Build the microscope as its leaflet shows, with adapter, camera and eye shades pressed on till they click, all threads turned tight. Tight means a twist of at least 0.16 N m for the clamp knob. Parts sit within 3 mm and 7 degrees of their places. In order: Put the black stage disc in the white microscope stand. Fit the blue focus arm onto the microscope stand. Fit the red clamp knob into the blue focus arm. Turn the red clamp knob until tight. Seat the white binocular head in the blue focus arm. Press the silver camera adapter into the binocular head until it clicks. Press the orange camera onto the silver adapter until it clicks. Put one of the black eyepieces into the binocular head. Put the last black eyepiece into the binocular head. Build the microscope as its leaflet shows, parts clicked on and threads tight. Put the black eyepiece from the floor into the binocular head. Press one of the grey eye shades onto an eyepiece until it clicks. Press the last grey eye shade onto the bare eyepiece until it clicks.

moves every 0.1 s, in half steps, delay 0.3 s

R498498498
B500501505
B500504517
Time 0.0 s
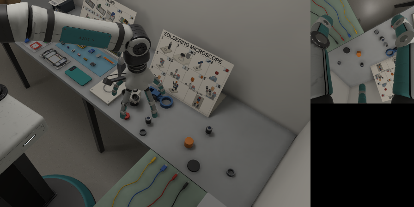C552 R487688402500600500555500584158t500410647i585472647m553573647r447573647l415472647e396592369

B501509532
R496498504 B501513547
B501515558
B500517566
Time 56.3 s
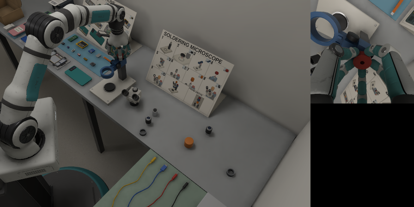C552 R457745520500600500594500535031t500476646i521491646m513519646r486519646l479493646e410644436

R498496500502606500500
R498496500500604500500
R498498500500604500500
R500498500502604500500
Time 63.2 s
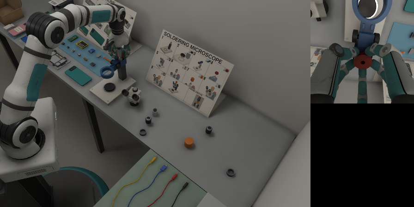C552 R457745520500600500502500600031t500476647i523492646m514519646r487519646l479494646e410644437

R496498500502606500500
R496498502502606500500
R496498502502604500500
R498498502502604502500
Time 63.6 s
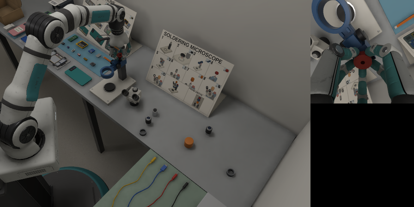C552 R457745519500600500566500576031t500476647i522492646m514519646r487519646l479494647e410644437

R498498502502606500500
R498498502500606500500
R498498502502604500500
R500498500502604500500
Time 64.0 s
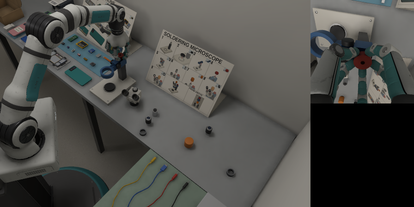C552 R456745519500600500600500496031t500477647i522492646m513520646r486519646l479494647e410644437

R500498500502604500500
R500498500500606500500
R500498500500606500500m493487493r508486492
R500498500500604498500
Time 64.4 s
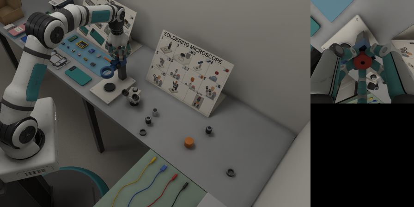C552 R456745520500600500567500426031t500477647i522492646m513520646r486520646l479494646e410644437

R500498500502604498500
R500498498502578500500
R500498498500536500500
hold
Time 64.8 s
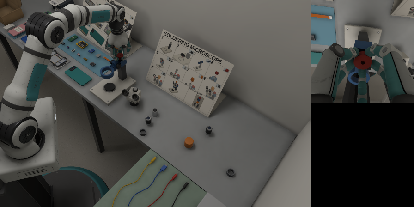C552 R456745520500600500495500400031t500477647i522492646m514520646r486519646l479494646e410645437

hold
R500498498502496500500t500509496i491504495m495491495r506490495l511501495
Rt500503499i497501499m498497499r502497499l503500499
R500498498500494500500t500499500i500499500m501500500r500501500l499500500
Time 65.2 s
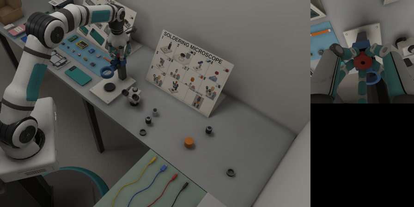C552 R456745520500600500469500405031t500477647i522492646m514520646r486519646l479494646e410645437

R500498498500486500500i500499500
R500498498500454498500t500499500i501500500m501500500r500500499
R498498498500416498500i501500500m501500500r500500499l500500499
R498498498500398500500t500497500i503499500m502502500r498502500l497499500
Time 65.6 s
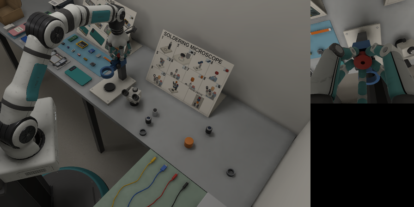C552 R456745520500600500473500404034t500475647i524492646m514521646r485521647l478494647e410644437

R500498498500396500500t500496500m503502500r498503500l496499500
R500498498500396500500m503502499r499502500
R498498496500396500500t500499500m501500499l498500499
R498498496500396500500m500499500l498499500
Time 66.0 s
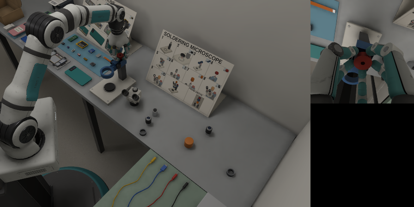C552 R456745520500600500525500403037t500474647i525492646m515523647r485521646l477493647e410644437

R498496498500396500500i501500500
R498496498500396500500
R498498498500396500500r499500500
R500498496500396500500
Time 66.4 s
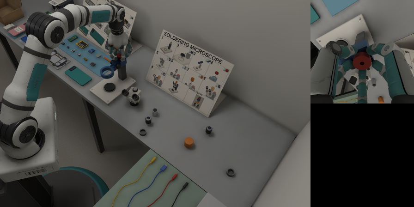C552 R456745520500600500591500458042t500471647i527491646m517524646r484523646l473492646e410644437

R500498496500396500500
R500498498500396500500
R498498498500404500500
R498498498500440500500
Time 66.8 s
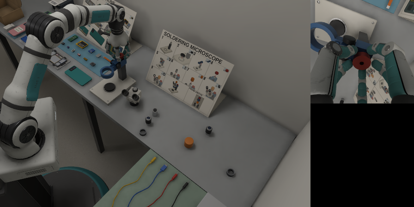C552 R456745520500600500597500525041t500471647i527491646m517523646r483523646l472491647e410644437

hold
hold
hold
Rt500505499i497501500m498498500r502498500l504501500
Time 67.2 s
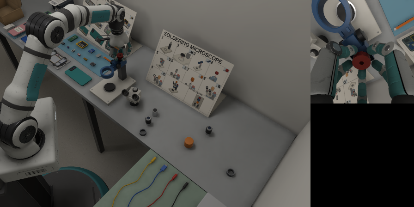C552 R456745520500600500561500579041t500471647i527491646m517523646r483523646l472491647e410645437

R498496496502502500500t500506499i496502500m497497500r503496500l505501500
R498496496502504500500t500505500i496502500m497497500l505501500
R500496498500510500500t500499500i496502500m498496500r503496500l505502500
R500498500500540500500i495501500m501500500r501500500l501500500
R498498498500572500500i495501500
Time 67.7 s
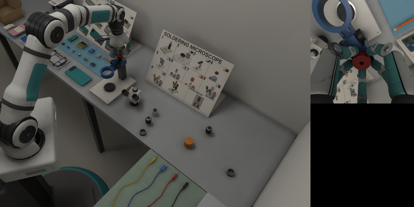C552 R456745520500600500562500579036t500475647i525492646m515521646r485521647l475492647e410644437

R498498498500588500500t500507497i495502497m496495497r503495497l508502496
R498500498500590500500t500514494i485506491m490486492r509485491l519505490
R500498496500590500500t500519491i477508485m485480486r515477485l527508484
R498498496500590500500t500519490i476509484m485480485r515477484l528508482
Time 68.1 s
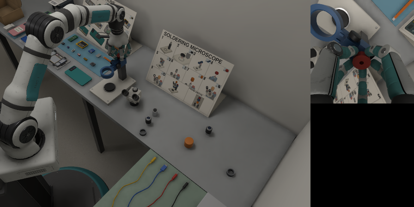C552 R456745520500600500582500558036t500473647i522492647m515520647r486521647l475493648e410644437

R498496498500590500500m485480486l528508484
R498496498502586500500r513476485l528507484
R498496498502570500500
R498496498500554500500i477510485l528506483
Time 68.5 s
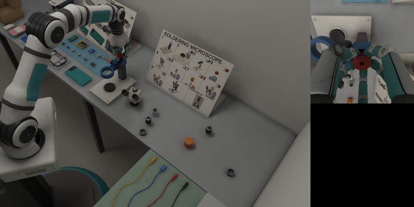C552 R456745520500600500599500485029t500477646i520492646m514517645r489520646l477494646e410645437

R498496498500548500500
R498496498500546500500
R498496498502546500500
R498496498502546500500
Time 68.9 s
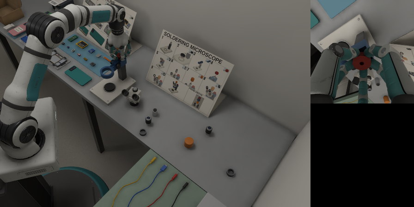C552 R457745520500600500579500439029t500478646i520492646m514517645r489521646l478494647e410645437

R496496498500546500500m484480485r512475484
R496496498500546500500
R496496498500546500500
R496496498500546500500i478512485m483481485r510474484l528504483
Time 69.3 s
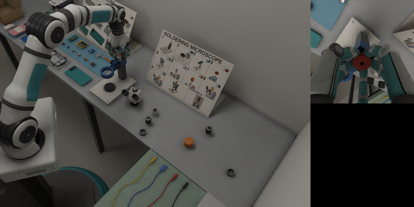C552 R457745520500600500553500415029t500477646i520492646m514517645r489521646l478494647e410644437

R498496498502546500500
R498496498502546500500
R496496498500548500500
R496496500500548500500i479514486m481483486r507473485l528502484
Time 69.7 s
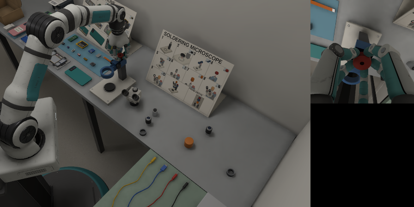C552 R457745520500600500522500402029t500478646i520491646m515517645r490521646l478495646e410645437

R498496500500548500500i480517486m478484485r504472485l528499484
R498496498500546500500i480519486m476486485r502470485l528495484
R498496498500530500500i481522485m475488485r499469485l529492484
R500498498500486500500t501517491i482525485m473490486r497467485l530489484
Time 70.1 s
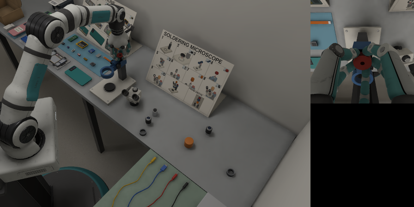C552 R456746520500600500488500401029t500478645i519488646m518514645r494523645l478499646e410644437

Rt501517491i483527485m472491486l530487484
Rt501517490i483527484m472490485r496466484l530487483
R498498498
Rt501517490m473490485l531486482
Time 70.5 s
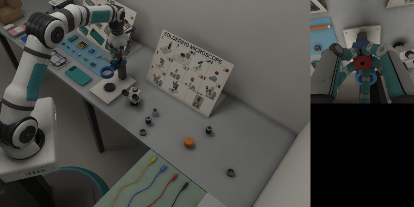C552 R456746520500600500484500401029t500478645i518487645m518513645r495523645l478499646e410645437

Rt501510495i488514492m487491493r500480492l520496491
Rt500501500i499502500m498499500r500498500l502500500
Rt500499500i501500500m500501500r500501500l499500500
Rr499500500
Rt500499499i501501499m499501499r498499499
Ri501501500m499501500r498500500l500498500
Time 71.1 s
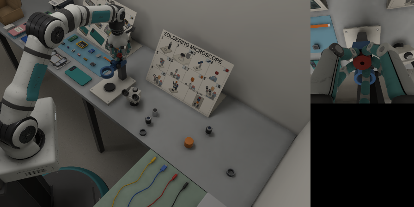C552 R456745520500600500484500401031t500477646i519486646m519513645r495523646l477499646e410645437

Rt500496500i505500500m501504500r496502500l496497500
Rt500491501i511501501m503510501r490506501l491493500
Rt500488501i516501501m503515501r485506501l488491500
Rt500488501i514501501m504514501r486506501l489492500
Rt500488500i512499500m505512500r489507500l490494500
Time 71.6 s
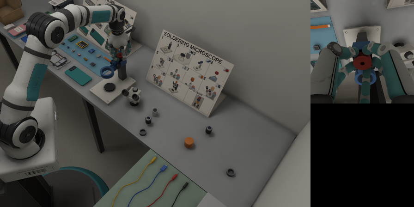C552 R456746520500600500482500402036t500475645i521486646m520516645r493526646l475498646e410645437

Rt500489500i511498500m506510500r492508500l490495500
Rt500489500i511497500m506510500r493509500l489495500
Rt500489500i511497500m506510500r493509500l489496500
Rt500489500i511497500m507510500r493509500l489496500
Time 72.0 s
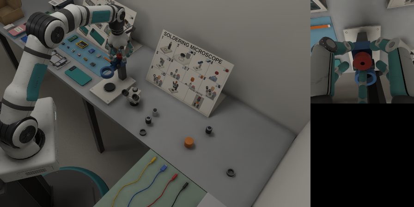C552 R456746520500600500482500402064t500460647i537487647m524531646r478533647l462489646e410645437

Rt500489500i511497500m507510500r492509500l489496500
Ri509497500r494507500l492497500
hold
hold
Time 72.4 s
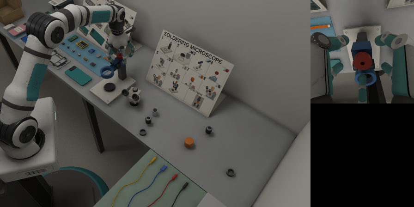C552 R456746520500600500482500402091t500446647i550483647m531543646r469543647l449484646e410645437

Rt500499500i501500500
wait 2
R498488498
R498470498
R499456486500490500500
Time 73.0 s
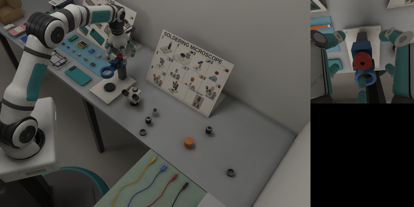C552 R456746520500600500482500402107t500438647i559481647m536550646r464550647l442481646e410645437

R502454466500470500500
R506466441500448500500
R510486423502428500500
R518502412500416500500
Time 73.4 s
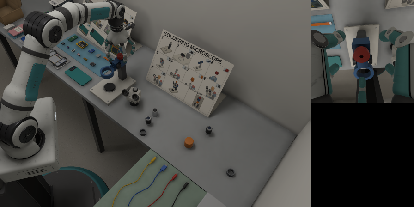C552 R456740519500600500485500401108t500438647i559481647m536550646r464550647l442481646e409643435

R526510414500412500500
R534516419500412500500
R541520425500414500500
R545526429500416500500
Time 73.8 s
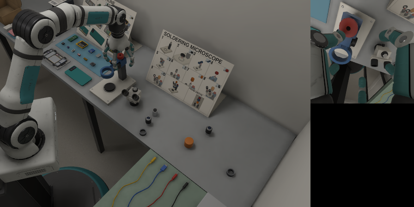C552 R460737501500600500543500410108t500438647i559481647m536550646r464550647l442481646e408634425

R545534433500420498500
R540540441500432498500
R523538462498456500500
R511530481498478500500
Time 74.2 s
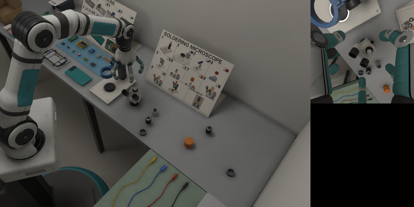C552 R469743486499600501588501453108t500438647i559481647m536550646r464550647l442481646e410632418

R501516492
hold
hold
hold
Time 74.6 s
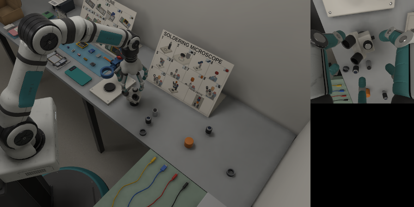C552 R474751479499600500598501481108t500438647i559481647m536550646r464550647l442481646e414633417

R502512502500498500500
R504528504502496500500
R504544504
R500554500500500498500
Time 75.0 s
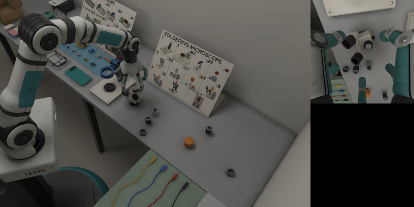C552 R474751479500600500598500481108t500438647i559481647m536550646r464550647l442481646e414633417

R498560498
R498560498
R500558498
R500554498
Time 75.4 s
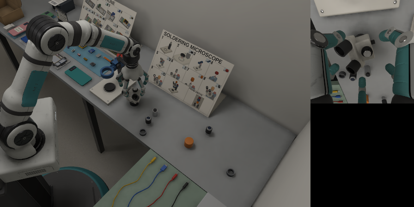C552 R475760480500600500598500482108t500438647i559481647m536550646r464550647l442481646e418637421

R498542498
R498526496
R498510496
hold
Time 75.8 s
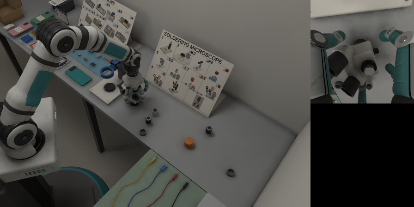C552 R475775480500600500598500482108t500438647i559481647m536550646r464550647l442481646e422642425

hold
Rt500502500i498500500m499498500r501499500l502501500
Rt500505500i495501500m497496500r503496500l505502500
Rt500505500m497496500
Rt500505500i495502500m497496500r503496500l505502500
Rt500505500i495502500m497496500r503496500l505501500
